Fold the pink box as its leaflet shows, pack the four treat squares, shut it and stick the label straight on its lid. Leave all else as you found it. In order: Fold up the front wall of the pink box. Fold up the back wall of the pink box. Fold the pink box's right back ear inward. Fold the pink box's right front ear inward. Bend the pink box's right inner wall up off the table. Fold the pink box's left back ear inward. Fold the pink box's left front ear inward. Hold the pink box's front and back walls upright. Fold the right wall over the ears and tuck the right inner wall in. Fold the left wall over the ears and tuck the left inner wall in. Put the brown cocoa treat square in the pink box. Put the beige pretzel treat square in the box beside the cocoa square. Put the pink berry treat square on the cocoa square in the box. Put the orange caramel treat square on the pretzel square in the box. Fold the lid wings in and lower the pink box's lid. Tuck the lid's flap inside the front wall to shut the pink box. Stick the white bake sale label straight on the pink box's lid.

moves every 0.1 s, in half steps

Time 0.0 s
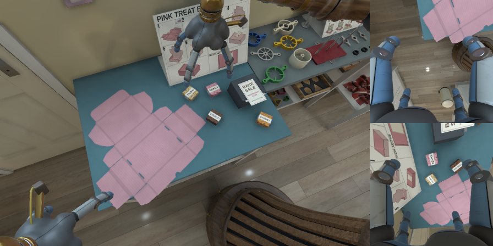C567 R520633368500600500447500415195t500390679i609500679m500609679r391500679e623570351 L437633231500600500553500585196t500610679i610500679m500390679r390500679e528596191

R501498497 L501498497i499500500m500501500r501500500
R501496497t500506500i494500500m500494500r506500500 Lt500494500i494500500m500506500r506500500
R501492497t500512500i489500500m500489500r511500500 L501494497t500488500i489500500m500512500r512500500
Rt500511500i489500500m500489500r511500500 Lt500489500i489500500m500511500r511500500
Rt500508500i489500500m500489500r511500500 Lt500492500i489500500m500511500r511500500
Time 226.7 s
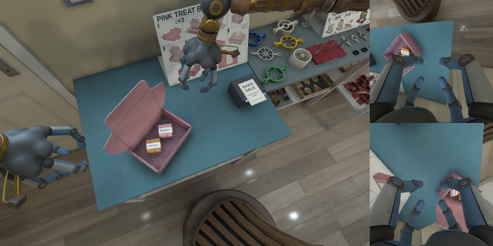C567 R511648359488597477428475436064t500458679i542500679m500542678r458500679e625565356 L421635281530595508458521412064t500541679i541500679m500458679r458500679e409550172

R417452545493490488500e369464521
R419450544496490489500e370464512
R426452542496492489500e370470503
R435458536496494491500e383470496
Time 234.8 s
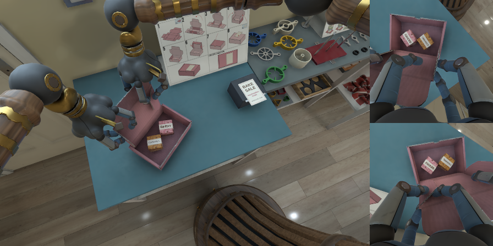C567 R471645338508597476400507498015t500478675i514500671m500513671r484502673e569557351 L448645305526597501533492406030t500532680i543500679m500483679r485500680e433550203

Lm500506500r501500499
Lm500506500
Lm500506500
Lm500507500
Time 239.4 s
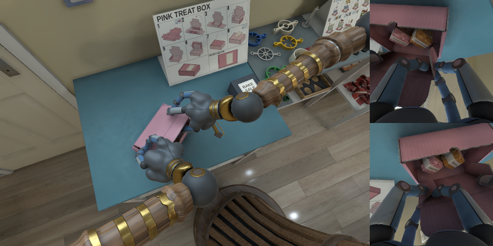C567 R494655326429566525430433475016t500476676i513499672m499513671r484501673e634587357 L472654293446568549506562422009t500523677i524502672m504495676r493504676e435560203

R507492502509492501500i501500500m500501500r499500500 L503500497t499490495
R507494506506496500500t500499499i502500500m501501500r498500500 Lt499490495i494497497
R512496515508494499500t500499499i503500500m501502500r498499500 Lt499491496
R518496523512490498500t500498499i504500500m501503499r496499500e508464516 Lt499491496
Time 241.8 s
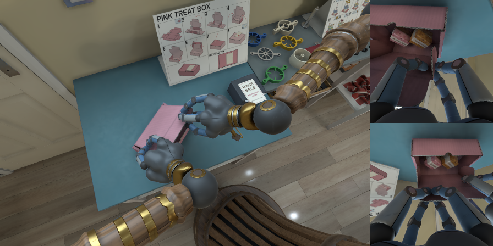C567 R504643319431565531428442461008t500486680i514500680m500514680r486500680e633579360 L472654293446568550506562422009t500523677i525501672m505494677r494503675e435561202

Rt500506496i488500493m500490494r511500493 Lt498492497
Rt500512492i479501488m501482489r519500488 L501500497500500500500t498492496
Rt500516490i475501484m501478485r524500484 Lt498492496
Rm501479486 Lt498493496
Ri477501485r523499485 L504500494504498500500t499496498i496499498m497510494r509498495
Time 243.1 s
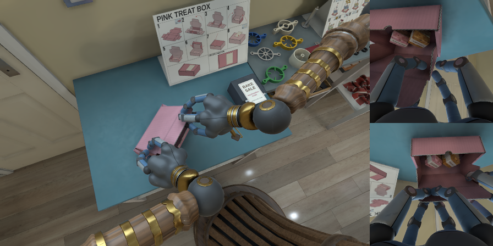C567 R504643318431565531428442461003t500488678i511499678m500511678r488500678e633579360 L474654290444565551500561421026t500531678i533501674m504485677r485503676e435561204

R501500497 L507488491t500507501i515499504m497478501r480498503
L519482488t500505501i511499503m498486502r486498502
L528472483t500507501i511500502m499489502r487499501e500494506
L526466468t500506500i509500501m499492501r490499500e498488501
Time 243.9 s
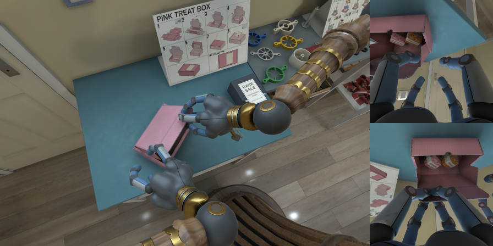C567 R504643318431565531428442461003t500488678i511499678m499511678r488500678e633580360 L476645275444565551498560420063t500542679i552500679m500459679r459500678e432554197

R512516491504502505500 L440490493488498470500i496500500e474410411
R515522490502500506500r523497485 L435490525481498458500i496500500e481392424
R518526491502500506500 L441492540480500454500i495500500e491394450
R520532490505500507500 L453496550478500455500i495500500
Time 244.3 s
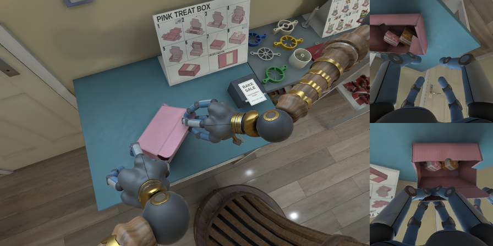C567 R507648316428561533430441460003t500488678i511499678m499511678r488500678e637585357 L464645277463583541513549414063t500542679i547500679m500459679r459500678e429535182

R520534490505500507500 L471504565476500460500i495500500e506438536
R518538491503500507500 L485512579475500464500i496500500e507496557
R516540492504500509500 L494520588472500466500e506556566
R515540490505500509500 L501530592469502465500e514572587
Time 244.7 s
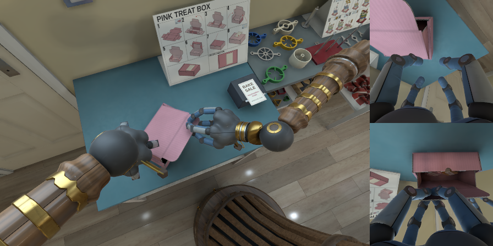C567 R510655315425556535434438457003t500488678i511499678m499511678r488500678e643592352 L460648293488597523524526406063t500542679i542500679m500459679r459500678e430532192

R513538490505500507500i477504485m502481488r523496485 L506532588470502467500
R512536491502500506500 L507530583471502470500
R509530495502500506500 L511532579475502475500
R509528495502500506500 L523548575477502479500
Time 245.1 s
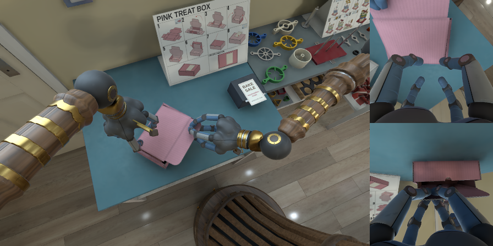C567 R512663313422550537438436455004t500488678i512499679m499511678r488501678e647599348 L462656311511599501525498403063t500542679i541500679m500459679r459500678e437546215

R507524495501500504500 L531556569482500486500e564566615
R503518497 L539558556486500491500
R503512497500500500500r523494485 L533550536488500492500
R501504497 L520532514489500487500
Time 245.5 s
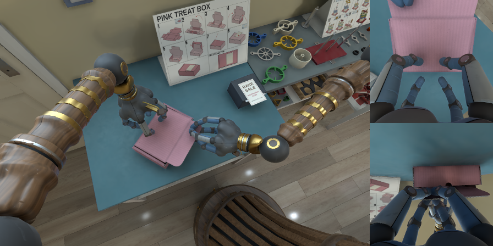C567 R513667313420547538440435454004t500488678i512499679m499511678r488501678e649602345 L470668323522597487524482404063t500542679i541500679m500459679r459500678e450559235

L506516500490500485500
hold
L500502496499500498500
L500500496r500500501
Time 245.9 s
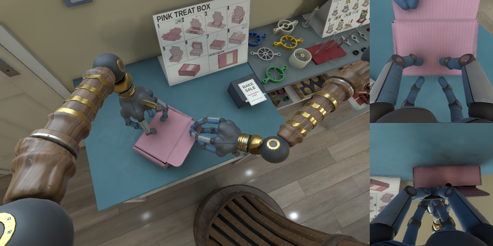C567 R513667313420547538440435454004t500488678i512499679m499511678r488501678e649602345 L471670323529594483522476405063t500542679i541500678m500459679r459500678e454563238

hold
Rt500509495i486503492m502488494r514496492 L500500496i501501501
Rt500502499i497501499m500498499r503499499
Rt500499500i501500500m500501500r499500500 L502500495500498500500
Rt500499500m500501500r498500500
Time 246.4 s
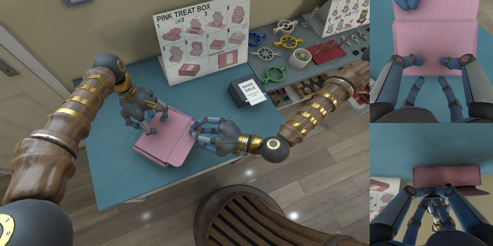C567 R513667313420547538440435454007t500486679i513498680m499512678r487501679e649602345 L472669323529594483523476406063t500542679i540499678m500459679r458500679e453563238

R501498497500502494500t500499499i501501499m500502499r498500499
R508496493496508480500t500498499i502501499m500503499r498500499 L500502496i502501502
R510496487492512469500t500492499i509502499m501508500r491499500 Li502501502
R508496488489508466500t500485500i517502499m501514501r486498500
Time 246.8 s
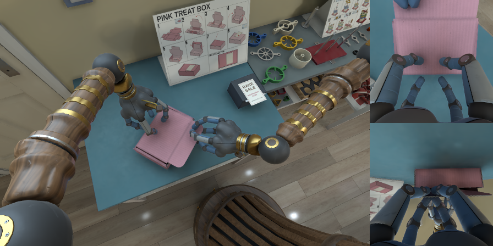C567 R515667312429558540430442460015t500482678i516499678m499516677r483501678e644601347 L472669323530594483523476406063t500542679i542502680m500459679r458500679e453564238

R506496493485502467500t500481500i521502499m501518501r482499500e453468529
R505496496481500469500t500483501i519501501m500519501r482500501 Li500498500
R504498494481500467500t500489501i513500502m500515501r486500501
R506502493481500467500 Li499497500
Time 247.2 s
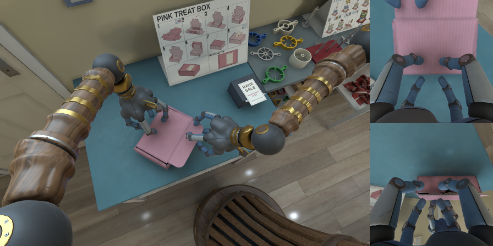C567 R517667311446578531417456467057t500460679i539500678m500537679r463500679e635594353 L472669323530594483523476406063t500542679i542502680m500459679r458500679e453564238

R507506495483500468500i503500500 Li499497500
R506512493485500472500i501500500
R508516493487500477500 Li499497499
R509518495492500484500 Li499498499
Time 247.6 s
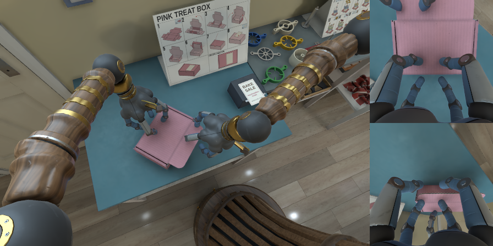C567 R519670310463591521409470471063t500459679i541500679m500541679r459500679e627590355 L472670323529594483523476406063t500542679i542499679m500459679r458500679e453564238

R506522493495500491500r500499500 Li499500499
R503528497m502499500 Li500501500
R501532497499500496500 Li499501500
R500534500
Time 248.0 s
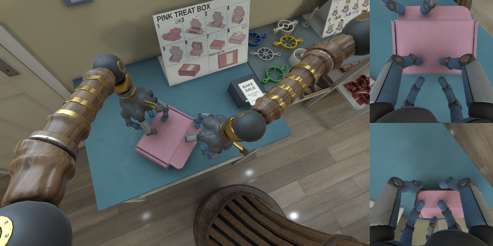C567 R520674309466592519408472472063t500459679i541500679m498541678r458501679e626591355 L472669323529594483523476406063t500542679i542499679m500459679r458500679e453564238

R496534501m504499500
R491526505r501498500
R496516501m503502501
R507504495m501503502r499499501
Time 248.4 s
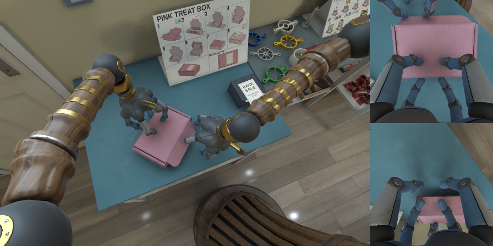C567 R519679310467593519408473472060t500459679i541500679m502538677r461499678e626593354 L471670323529594483523476406064t500542679i541500679m499458679r458500679e453564238

R522494485m500504502r498500501 Lm502501500
R539482468m500504502e513496501 L501498497498500494500
R539476452m500504502r499501501e506500500 L501496497495500493500
R518474442m500503501r499501500e482512492 L501496497498500494500
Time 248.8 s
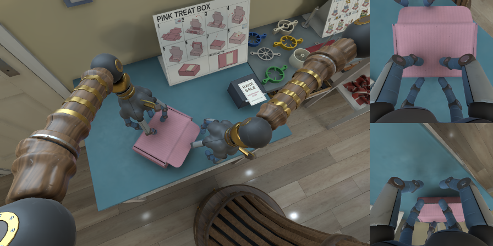C567 R525676304467593519408473472063t500459679i541500679m501542679r459499679e629592354 L472670323532593482522474406064t500542679i541500679m500458679r458500679e454564239

R496480446m499500500r500501500e465520488
R481488467e464514490
R475496490m499498499e473506496 Li501500500
R478498504 L499500498498500501500
